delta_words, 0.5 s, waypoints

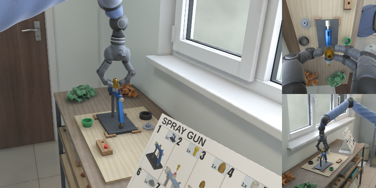R -96 406 1192, -5 100 -1, -95 -5 -31, 27, tips 0 -25 158, 15 25 160, -15 24 160. Camera 603, 1 35 94, 100 -3 0

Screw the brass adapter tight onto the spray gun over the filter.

R away 2 tipaway 1 ccw 58 tipright 1 close 1t500499500i500501500m500499500
